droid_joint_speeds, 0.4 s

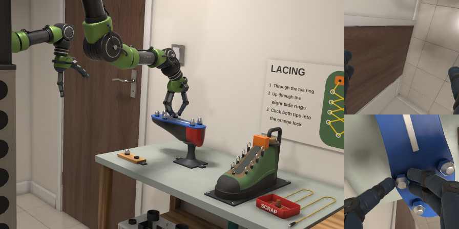R joints -11 13 76 -18 -52 -151, 607 -149 963, 0 0 -100, -98 20 0, 16, tips 0 -17 146, 12 16 147, -12 17 146. L joints 9 -24 126 0 -110 0, 362 264 1037, 53 8 -85, -84 -13 -53, 126, tips 0 75 145, 12 -74 147, -12 -74 147. Torso joints 845. Base. Camera -590 -1384 1287, 68 71 -19, 73 -68 6

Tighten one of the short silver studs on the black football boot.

[-0.03, 0.03, -0.05, -0.22, -0.11, 0.42, 1.00, 0.000, 0.017, -0.007, 0.000, -0.010, -0.005, 0.000, -0.009, -0.006, 0.00, 0.00, 0.00, 0.00, 0.00, 0.00, 0.00, 0.000, 0.000, 0.000, 0.000, 0.000, 0.000, 0.000, 0.000, 0.000, 0.000, 0.000, 0.000, 0.000]
